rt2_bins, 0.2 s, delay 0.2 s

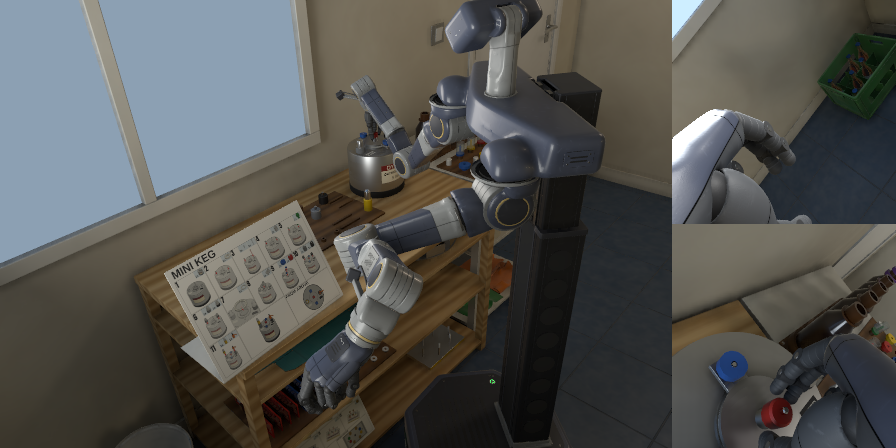R 247 -733 216, 0 0 -100, -45 -89 0, 31, tips 15 24 124, 24 70 126, 6 70 126, -10 40 62, -22 39 56. L 444 501 258, 0 0 -100, -95 -33 0, 45, tips 15 -17 124, 24 -76 126, 7 -77 125, -10 -40 66, -21 -40 60. Base. Camera 406 1125 979, 1 -85 -52, -100 4 -8

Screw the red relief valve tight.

0 128 128 128 129 127 213 172 128 128 128 128 128 128 128 128 128 128 128 129 128 128 129 128 128 128 128 128 128 137 128 128 128 128 128 128 128 128 128 128 128 128 128 128 128 128 128 128
